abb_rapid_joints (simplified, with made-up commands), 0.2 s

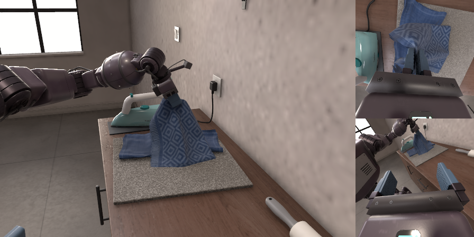R joints 53 37 -11 115 -60 68 -35, 537 -61 1164, -25 97 -7, 97 24 -8, 94. L joints -26 66 58 116 -119 92 33, 372 693 1051, 29 38 -88, 64 -76 -12, 9. Torso joints 185. Camera 832 -158 1395, -43 81 -39, 88 47 1
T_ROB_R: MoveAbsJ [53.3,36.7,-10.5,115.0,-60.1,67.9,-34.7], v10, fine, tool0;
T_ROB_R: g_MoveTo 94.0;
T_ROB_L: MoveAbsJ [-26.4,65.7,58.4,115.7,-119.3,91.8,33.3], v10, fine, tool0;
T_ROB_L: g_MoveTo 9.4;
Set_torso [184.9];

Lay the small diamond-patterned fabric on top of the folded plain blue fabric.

T_ROB_L: MoveAbsJ [-27.7,63.2,57.2,114.7,-121.5,89.0,30.6], v150, fine, tool0;
T_ROB_L: g_MoveTo 5.7;
